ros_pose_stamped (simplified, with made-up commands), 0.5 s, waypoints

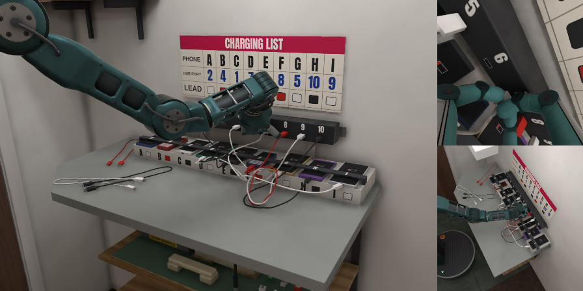R 745 42 137, 78 29 -56, 57 -70 43, 14, tips 0 -18 136, -8 -4 124, -16 9 136. Base. Camera -91 -786 491, 58 75 -33, 78 -62 -3
pose: {position: {x: 0.7450, y: 0.0418, z: 0.1373}, orientation: {x: 0.796, y: 0.384, z: 0.467, w: 0.045}}
gripper: {position: 0.0136}
thumb: {thumb_x: 0.0000, thumb_y: -0.0182, thumb_z: 0.1363}
index: {index_x: -0.0077, index_y: -0.0044, index_z: 0.1240}
middle: {middle_x: -0.0158, middle_y: 0.0091, middle_z: 0.1365}
base: {forward: 0.0000, left: 0.0000, turn_left: 0.000}

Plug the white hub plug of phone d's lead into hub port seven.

pose: {position: {x: 0.7284, y: 0.0361, z: 0.1365}, orientation: {x: 0.791, y: 0.381, z: 0.477, w: 0.044}}
gripper: {position: 0.0220}
thumb: {thumb_x: 0.0000, thumb_y: -0.0195, thumb_z: 0.1363}
index: {index_x: 0.0155, index_y: 0.0093, index_z: 0.1355}
middle: {middle_x: -0.0175, middle_y: 0.0098, middle_z: 0.1362}
base: {forward: -0.0001, left: 0.0000, turn_left: -0.001}
